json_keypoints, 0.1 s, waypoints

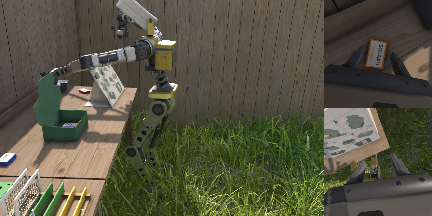R 310 -221 1111, 0 0 -100, 1 -100 0, 63. L 687 215 830, 50 -29 -81, -50 -87 0, 68. Base. Camera -494 1942 1483, 21 -91 -35, -97 -23 2
{"right": {"points": [309.9, -221.6, 1231.2, 310.0, -179.7, 1111.3, 310.6, -263.2, 1111.2]}, "left": {"points": [627.2, 250.4, 928.1, 665.2, 177.3, 830.3, 709.5, 253.6, 830.2]}, "base": [0.0, 0.0, 0.000]}

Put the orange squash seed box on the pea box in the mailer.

{"right": {"points": [309.5, -220.9, 1231.5, 309.6, -179.3, 1111.5, 310.3, -262.7, 1111.5]}, "left": {"points": [626.3, 252.3, 927.6, 664.5, 179.3, 829.9, 708.8, 255.6, 830.0]}, "base": [-0.1, 0.0, 0.000]}
